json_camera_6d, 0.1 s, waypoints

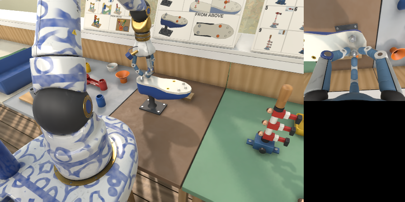R -24 -123 843, 7 79 62, -42 -54 73, 24, tips 0 -20 147, 17 10 146, -17 10 146. Base. Camera 589, -7 -79 -61
{"arm": {"position": [-0.024, -0.123, 0.843], "rotation": [-0.906, 0.307, -0.291, -0.417, -0.538, 0.733], "gripper": 0.024, "thumb": [0.000, -0.020, 0.147], "index": [0.017, 0.010, 0.146], "middle": [-0.017, 0.010, 0.146]}, "base": [0.000, 0.000, 0.000]}

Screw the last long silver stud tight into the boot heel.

{"arm": {"position": [-0.023, -0.123, 0.843], "rotation": [-0.771, 0.432, -0.468, -0.634, -0.442, 0.635], "gripper": 0.024, "thumb": [0.000, -0.020, 0.146], "index": [0.017, 0.010, 0.146], "middle": [-0.018, 0.010, 0.146]}, "base": [0.000, 0.000, 0.000]}
